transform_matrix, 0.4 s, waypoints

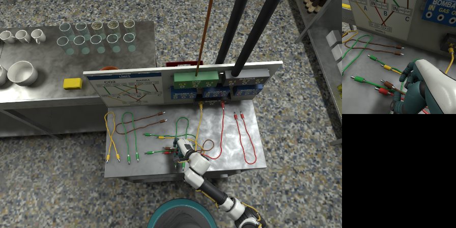R 425 -316 919, 27 37 -89, 77 -63 -3, 12, tips 17 28 106, 17 67 108, 7 43 74, -10 40 66, -21 39 59. Base. Camera 276 -160 2003, 26 -24 -93, -69 -72 -1
matrix: 0.574 0.773 0.271 0.425 0.679 -0.634 0.370 -0.316 0.458 -0.028 -0.889 0.919; gripper: 0.012; thumb: 0.017 0.028 0.106; index: 0.017 0.067 0.108; middle: 0.007 0.043 0.074; ring: -0.010 0.040 0.066; little: -0.021 0.039 0.059
base: 0.000 0.000 0.000

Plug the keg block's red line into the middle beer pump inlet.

matrix: 0.542 0.789 0.289 0.429 0.695 -0.614 0.373 -0.314 0.472 -0.001 -0.882 0.872; index: 0.018 0.067 0.108
base: 0.000 0.000 0.001
